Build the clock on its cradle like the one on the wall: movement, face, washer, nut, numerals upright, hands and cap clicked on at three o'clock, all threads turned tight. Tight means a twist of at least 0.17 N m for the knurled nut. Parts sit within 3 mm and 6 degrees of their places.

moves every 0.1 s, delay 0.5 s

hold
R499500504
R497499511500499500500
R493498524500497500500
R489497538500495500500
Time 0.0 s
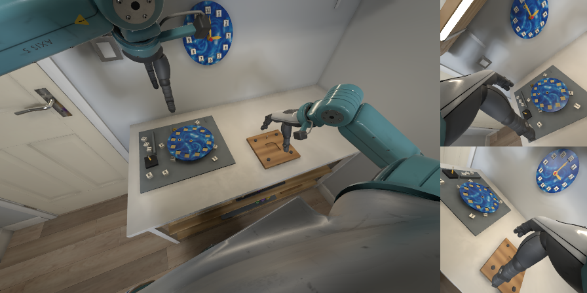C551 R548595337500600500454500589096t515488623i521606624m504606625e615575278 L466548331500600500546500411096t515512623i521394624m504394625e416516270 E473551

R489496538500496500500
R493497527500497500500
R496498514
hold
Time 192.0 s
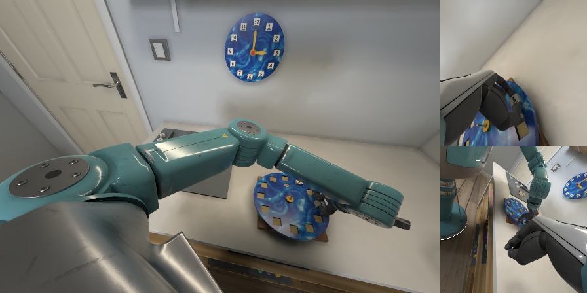C541 R618588250500600500432500573000t511543621i522548625m503551626e613548169 L581616310497600499482498402009t518470607i518438609m506455562e514555318 E547541

L499491501t499508500i499491499m500501504
L495482503m500502507
L483473509500499500500m500501508
L470470516500498500500m500501507e477483527
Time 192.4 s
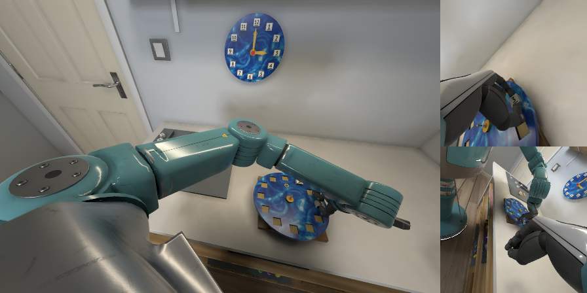C541 R618588250500600500432500573000t511543621i522548625m503551626e613548169 L581616310497600499481498402012t518472607i518436609m506455562e513555318 E547541

L457479525500497500500m500500505e465482534
L446491530500496500500e456483536
L440498532500495500500e449488534
L440500533500495500500m500500501e444494530
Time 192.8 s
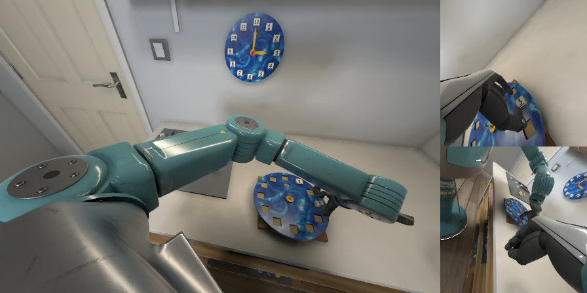C541 R618588250499600500432500573000t511543621i522548625m503551626e612548169 L578608311497600499482498402023t517480607i517427608m506457569e511552322 E547541

L440500533500495501500e440497525
L439501533500495501500e437497519
L440501533500495501500e434496514
L440501533500495500500e433496507
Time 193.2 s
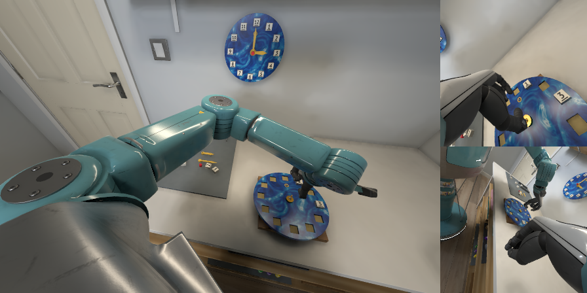C541 R618588250499600500432500573000t511543621i522548625m503551626e613548169 L557603323498600499487499401023t517480607i517427608m506457573e493545337 E547541

L441500533500495500500e432497500
L441500532500496500500e431497493
L441500532500496500500
L441500533500495500500
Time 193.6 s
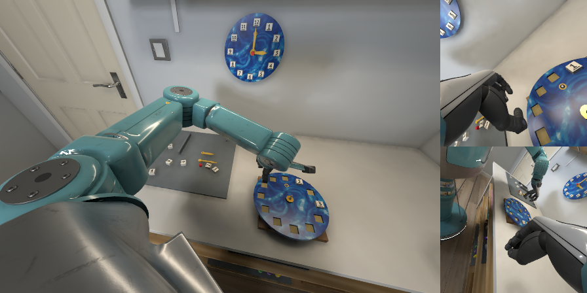C541 R618588250500600500432500573000t511543621i522548625m503551626e613548169 L531603338499600499494499400023t517480607i517427608m506457574e466544346 E547541

L441500534500495500500
L440500533500495500500
L440500533501495500500
L440500533501495501500
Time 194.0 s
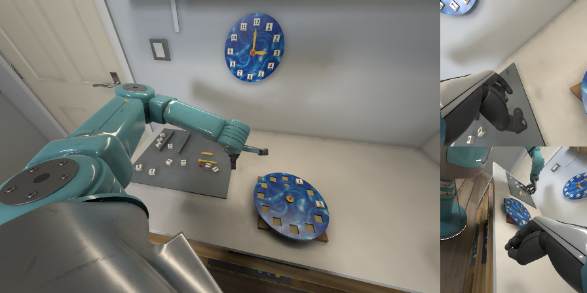C541 R618588250499600500432500573000t511543621i522548625m503551626e613548169 L505603352499600499500499400023t517480607i517427608m506457574e435542343 E547541

L441500533501495500500
L441500532500496500500
L441503532500496500500
L443507532501495500500e482500478
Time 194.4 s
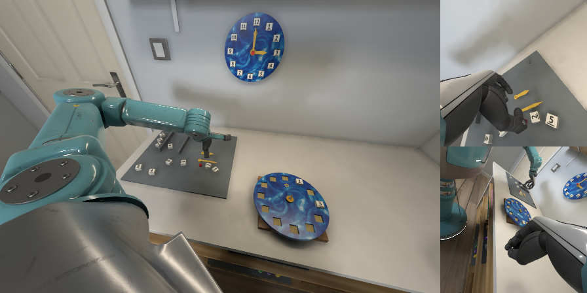C541 R618588250499600500432500573000t511543621i522548625m503551626e613548169 L477603368500600499509499400023t517480607i517427608m506457574e410541330 E547541

L449517528501496500500e489502485
L459525523501497500500
L475523514
L489513506501499500500
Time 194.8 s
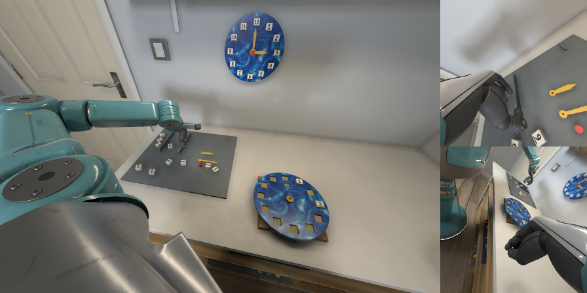C541 R618588250499600500432500573000t511543621i522548625m503551626e613548169 L451603382500600499515499401023t517480607i517427608m506457574e397539317 E547541

L496506501
hold
hold
L501500500
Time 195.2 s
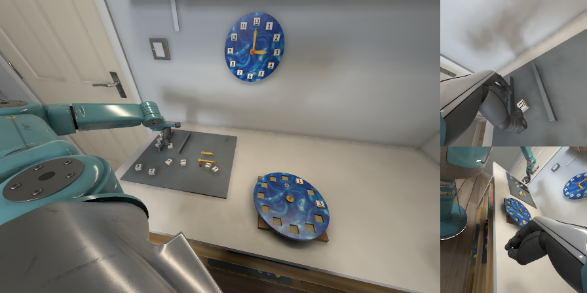C541 R618588249500600500432500573000t511543621i522548625m503551626e612548168 L436612390500600500519500402023t517480607i517427608m506457574e394539314 E547541

hold
hold
L501506500499499500500t500497500i500503500
L501511500t500494500i500505500
L501515501i500505500
